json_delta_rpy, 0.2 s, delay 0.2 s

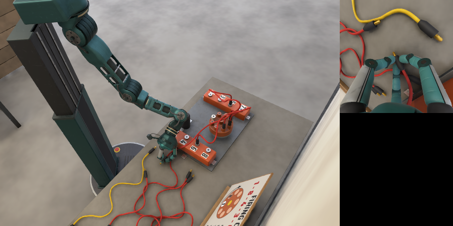R 354 -251 23, -25 -33 -91, 55 73 -41, 12, tips 0 -12 153, 14 8 151, -13 7 150. Base. Camera 468 -910 1180, -5 64 -77, 100 -1 -8

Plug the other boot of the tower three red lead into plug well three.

{"arm": {"position": {"x": -0.5, "y": -0.3, "z": 9.3}, "grip": 0.00}}
